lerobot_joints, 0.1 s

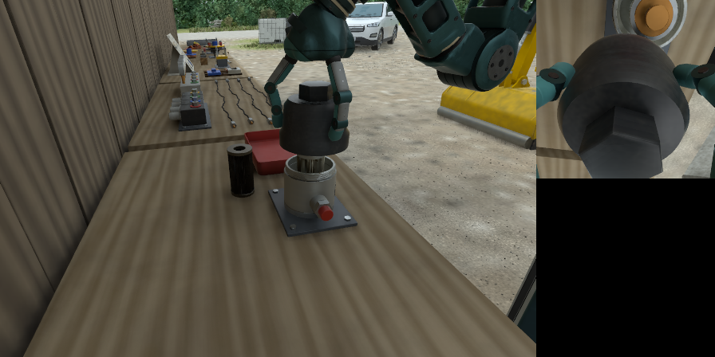R joints -63 12 122 -19 -97 -158, 282 326 215, 0 1 -100, -83 -55 -1, 96, tips 0 -59 152, 48 28 152, -48 28 153. Torso joints 831. Base. Camera 13 728 364, 60 -65 -47, -74 -67 -3
{"j1.pos": -63.4, "j2.pos": 12.1, "j3.pos": 121.9, "j4.pos": -18.6, "j5.pos": -97.1, "j6.pos": -158.5, "grip.pos": 65, "thumb_x.pos": 0.0, "thumb_y.pos": -58.6, "thumb_z.pos": 152.5, "index_x.pos": 47.7, "index_y.pos": 27.5, "index_z.pos": 152.4, "middle_x.pos": -48.4, "middle_y.pos": 28.0, "middle_z.pos": 152.5, "t1.pos": 831.0, "forward.pos": 0.0, "left.pos": 0.0, "turn_left.pos": 0.0}

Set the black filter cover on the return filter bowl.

{"j1.pos": -56.1, "j2.pos": 10.7, "j3.pos": 124.7, "j4.pos": -18.4, "j5.pos": -98.5, "j6.pos": -159.8, "grip.pos": 55, "thumb_x.pos": 0.0, "thumb_y.pos": -41.0, "thumb_z.pos": 151.3, "index_x.pos": 17.7, "index_y.pos": 14.6, "index_z.pos": 146.4, "middle_x.pos": -18.4, "middle_y.pos": 13.5, "middle_z.pos": 146.5, "t1.pos": 830.9, "forward.pos": 0.0, "left.pos": 0.0, "turn_left.pos": 0.0}
